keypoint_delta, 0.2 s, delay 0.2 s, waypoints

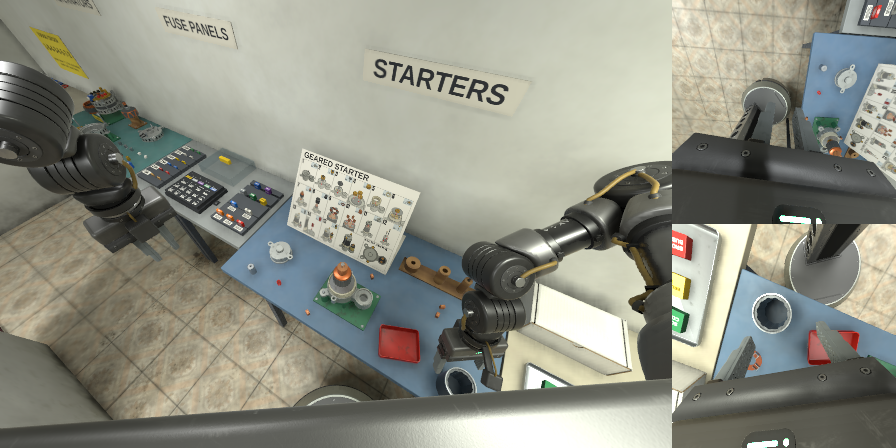R 275 638 106, 2 97 -24, -100 0 -7, 86. L -342 422 274, 0 100 0, 65 0 76, 26. Base. Camera 778, 0 78 63, 100 0 0

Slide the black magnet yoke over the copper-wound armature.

R522539469500499501500500501 L500500500499501499499501499 B500500500
